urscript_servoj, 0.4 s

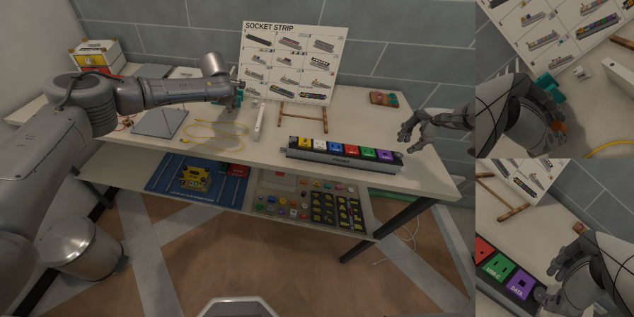R joints 26 107 -45 126 55 -43 67, 536 -512 958, 0 0 -100, 98 -18 0, 28, tips 15 28 134, 25 73 136, 7 73 135, -11 43 71. L joints 83 28 -85 70 59 -52 58, 825 5 894, 0 0 -100, -97 25 0, 13, tips 16 -35 134, 26 -63 135, 7 -66 135, -11 -43 66. Torso joints 673. Base. Camera 134 -5 1369, 66 -2 -75, -3 -100 0
servoj([0.4569, 1.8673, -0.7835, 2.2055, 0.9623, -0.7482, 1.1651]) # right
rq_move(186) # right
set_thumb([0.015, 0.028, 0.134]) # right
set_index([0.025, 0.073, 0.136]) # right
set_middle([0.007, 0.073, 0.135]) # right
set_ring([-0.011, 0.043, 0.071]) # right
servoj([1.4460, 0.4802, -1.4916, 1.2178, 1.0286, -0.9009, 1.0179]) # left
rq_move(222) # left
set_thumb([0.016, -0.035, 0.134]) # left
set_index([0.026, -0.063, 0.135]) # left
set_middle([0.007, -0.066, 0.135]) # left
set_ring([-0.011, -0.043, 0.066]) # left
set_torso([0.673])
set_base([0.000, 0.000, 0.0000])

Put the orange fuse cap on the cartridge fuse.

servoj([0.4585, 1.8689, -0.7826, 2.2053, 0.9668, -0.7486, 1.1624]) # right
set_thumb([0.015, 0.028, 0.135]) # right
servoj([1.5307, 0.5148, -1.4555, 1.3024, 1.0868, -0.9975, 1.0320]) # left
rq_move(255) # left
set_thumb([0.019, -0.063, 0.122]) # left
set_index([0.023, -0.049, 0.130]) # left
set_middle([0.005, -0.051, 0.128]) # left
set_ring([-0.011, -0.045, 0.061]) # left
set_torso([0.672])
set_base([0.000, 0.000, -0.0001])
